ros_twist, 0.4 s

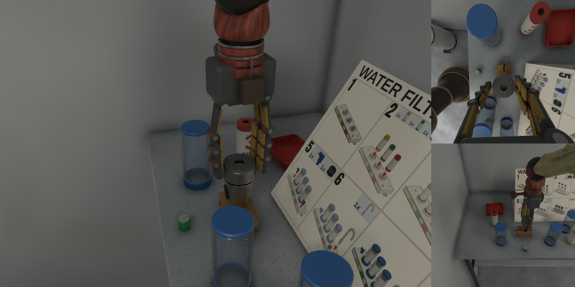R 707 142 130, 0 0 -100, 97 -25 0, 59. Camera 397 -246 474, 48 70 -53, 82 -57 -1

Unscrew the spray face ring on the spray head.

twist: {linear: {x: 0.001, y: 0.000, z: 0.001}, angular: {x: 0.00, y: 0.00, z: 0.00}}
gripper: {position: 0.043}
